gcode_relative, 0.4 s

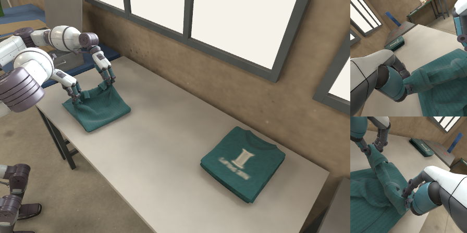R 582 197 942, 3 -3 -100, 87 -50 4, 0, tips 23 56 150, 39 68 154, 6 65 152. L 759 314 945, 10 -15 -98, -57 80 -18, 3, tips 22 -49 151, 28 -75 155, 6 -71 153. Base. Camera 904 -862 1709, 16 72 -68, 98 -20 3

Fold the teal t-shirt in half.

T1 G91 G1 X-0.2 Y0.0 Z-0.9 A-0.1 B0.1 C-0.2 S0.0
T2 G91 G1 X-0.2 Y0.7 Z-0.3 A0.0 B0.0 C0.0 S0.0
